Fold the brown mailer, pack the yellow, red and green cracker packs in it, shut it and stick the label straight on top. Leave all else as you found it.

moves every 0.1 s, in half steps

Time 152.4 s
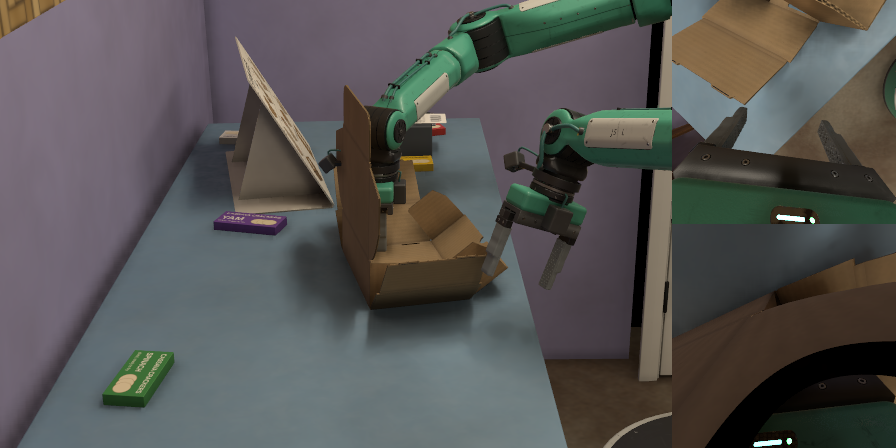C521 R511683683499600499505501600003e563608759 L558665602464592485585539536098e624591534

hold
hold
L499500503
hold
hold
L501500502
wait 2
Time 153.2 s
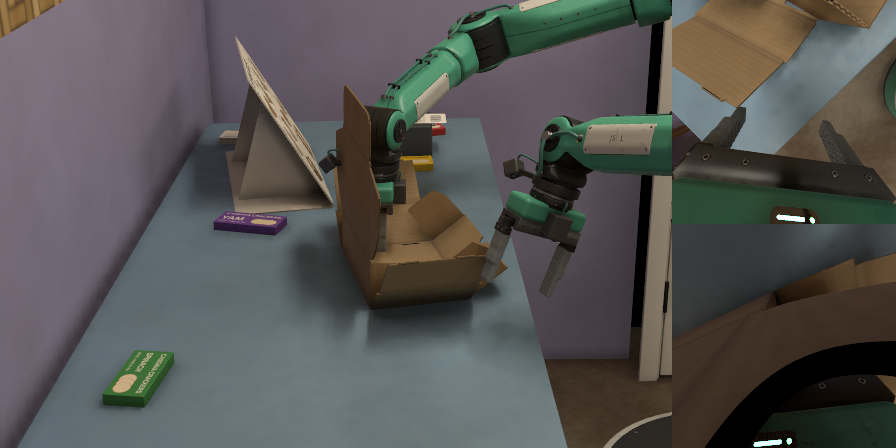C521 R511683683499600499505501600003e563608759 L558667602464592485585539536098e624591534

hold
hold
L499500503
L497502504
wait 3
R502532504 L500498500500502500500
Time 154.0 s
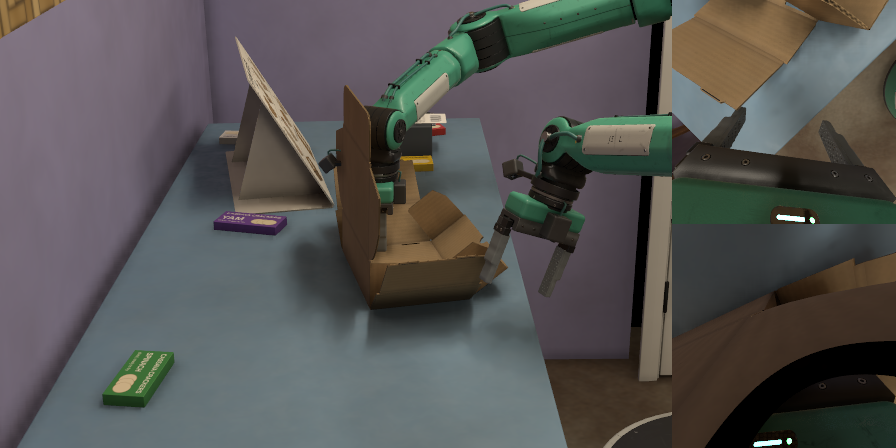C521 R511683683499600499505501600003e563608759 L558667602464592485585539536098e623591534

R502542504 L500500504499502503503
R502544504 L493502538498500505500
L486508577498494505510
R503546505 L484514599497484504500
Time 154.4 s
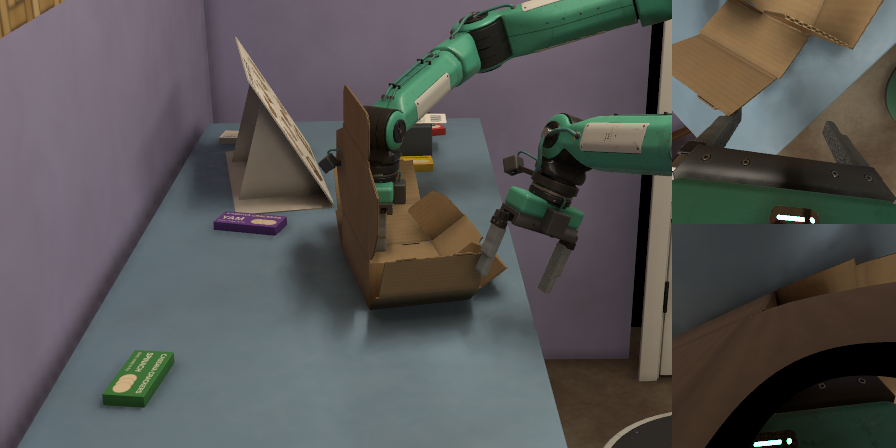C521 R511683683499600499506501600003e563609759 L557667609461590483583543537109e618593539

L487524597496478502500
L491520577498480501500e433526571
L490510555500486500500
L491504543499490498500
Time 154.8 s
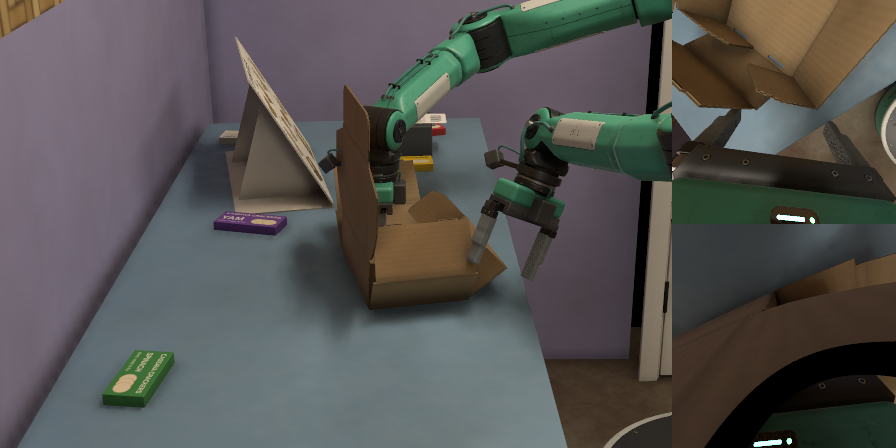C521 R511683683499600499506501600003e563609758 L555670625461589476575546547110e604599553

L487504540501492497500
L469502527501492497500
L453500509501490497497
L453490500502492499500
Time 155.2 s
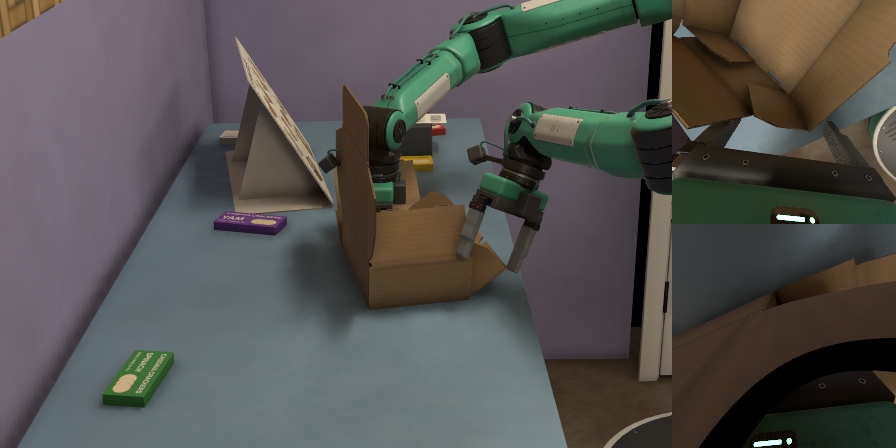C521 R511683683499600499506501600003e563609758 L550670631463589473572546553108e598601560

L462484500502494499497
L465482502
L464484505500494500480
L458482511498484501500
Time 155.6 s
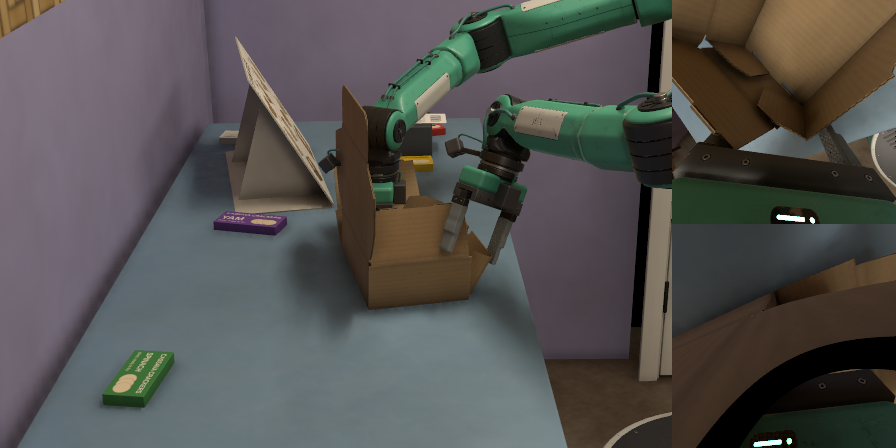C521 R511683683499600499506501600003e563609759 L543666631465589472570545556086e596599562

L456482516497476504500
L468486517497482504500
L485492510499494503497e490492514
L493496504501500502509
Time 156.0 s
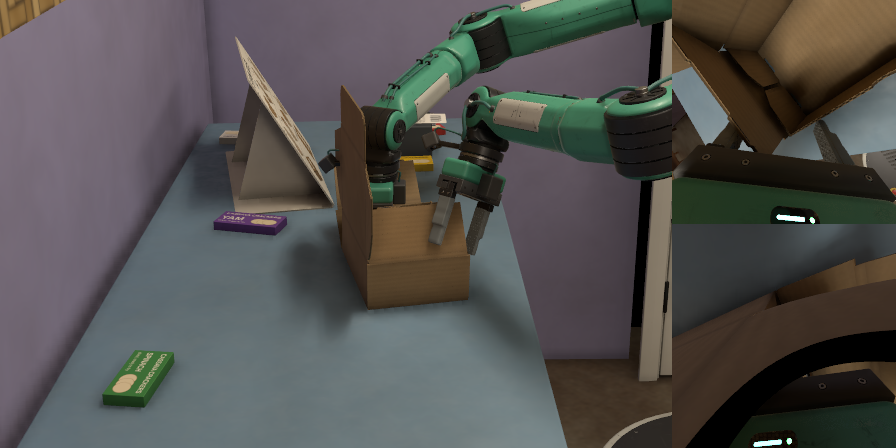C521 R511683683499600499506501600003e563609759 L538664633468588466562547563083e592599569

L494498501
hold
hold
hold
R503542505502498512500 L490502503501514502503
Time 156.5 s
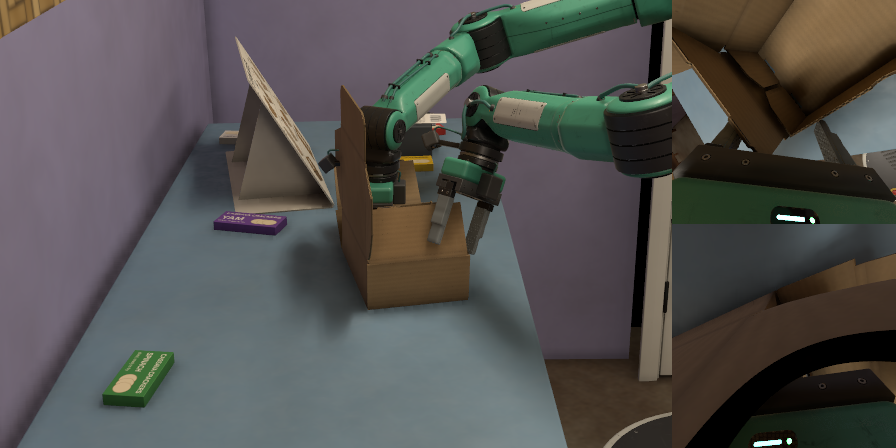C521 R511683683499600499506501600003e563609759 L537664633467588467563547562085e592598568

R502538504503500528500 L487504505500528500505
R502536504505500540500 L485506506502534499500
R504536503505498545500 L486506507502536499500
R504536503503498541500 L485508506502536499500
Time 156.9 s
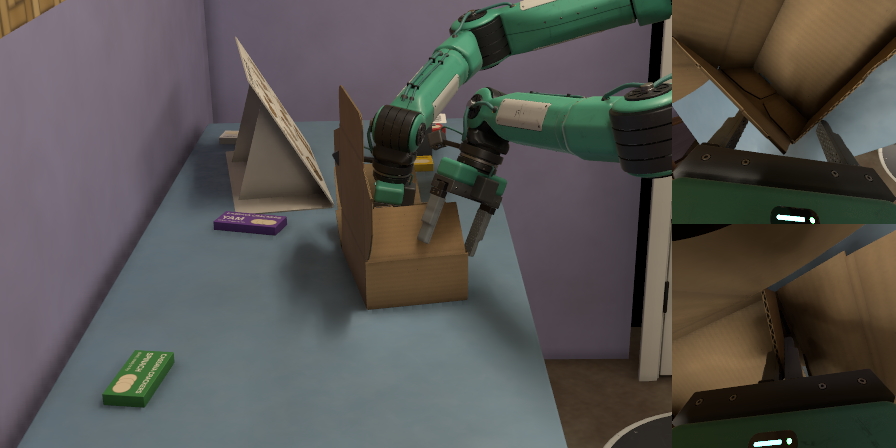C521 R511682683481598501507500600003e564608763 L535664634462589475575545548090e594597565

R504538503503498537500 L485508506500538500505
R505538504501498529500e506514511 L485508506500538500500e510490484
R505538504502498521500 L487510505502536499500e508488485
R505540504502496512500 L491516505501536497500
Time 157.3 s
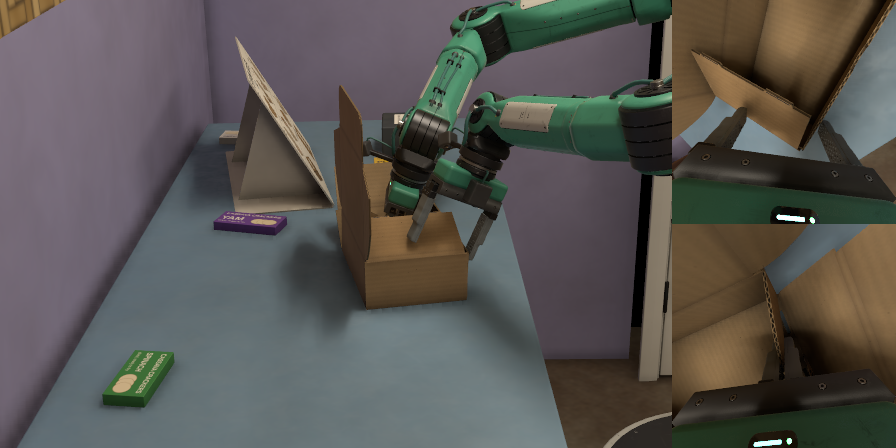C521 R511682683463593502507500600003e564607766 L533665636458590487585544528096e596595562

L494520505500538496496
L497522508500540496500
L498522505499538494500
L501522502495530491500
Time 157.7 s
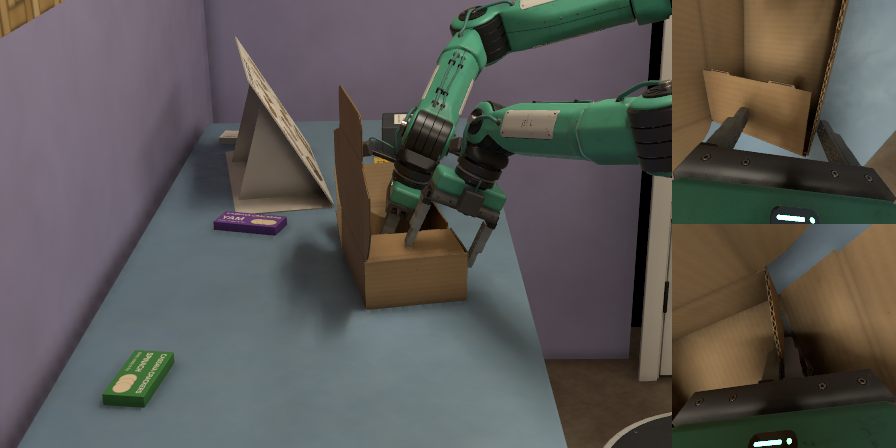C521 R511682683461592502505500600003e564607766 L533668637460591498591540504092e598595559

L501518497491522491500
L502518495487520489500
L503518492487520489504
L503516489487524489500
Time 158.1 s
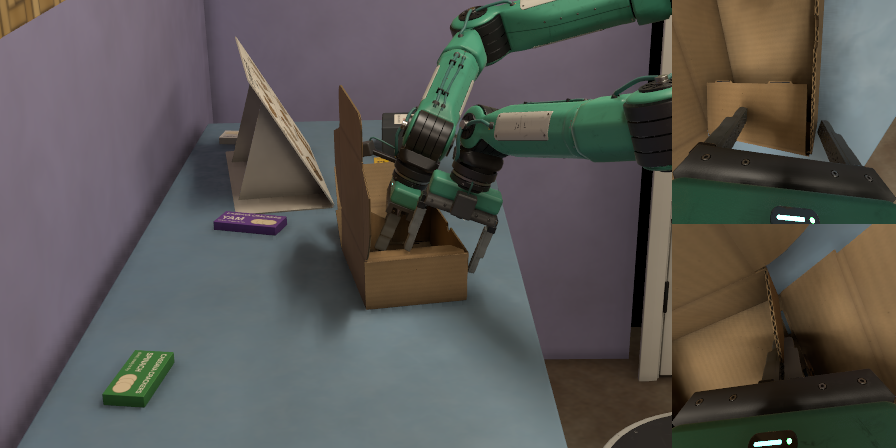C521 R511682683460592502505500600003e564607766 L533670636465594497593535491095e596593561

L504510487487528489505
L507508487487530489500
L506506486488528490500
L503508485489528492500
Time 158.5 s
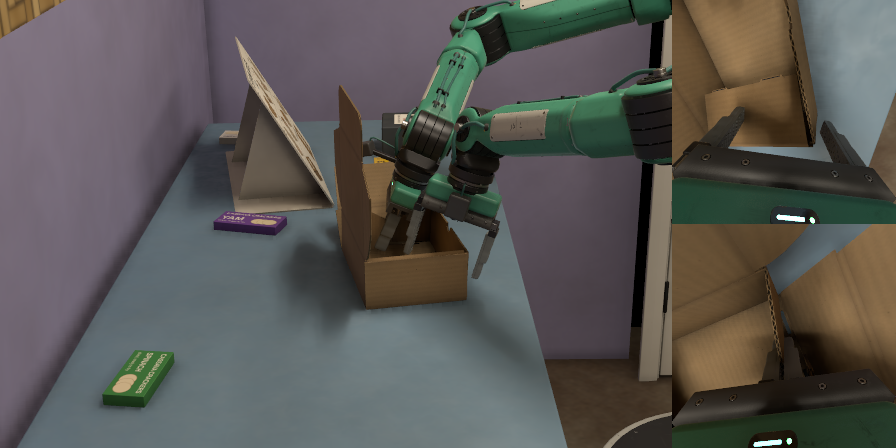C521 R511682683460592502505500600003e564607766 L534671634470595495591527468102e596591561

L497508486489528492496e496484502
L494506488490528494500
L491506487490528494481
L482506491491528496500
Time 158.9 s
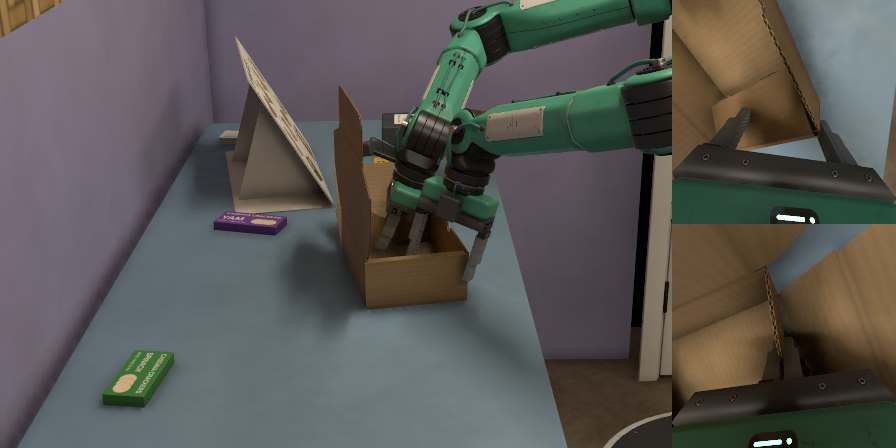C521 R511682683460592502505500600003e564607766 L532671631473596495583521448079e595588561

L475508495490530498482
L470506498491530500500
L468504499492530502493
L475506500491530505494
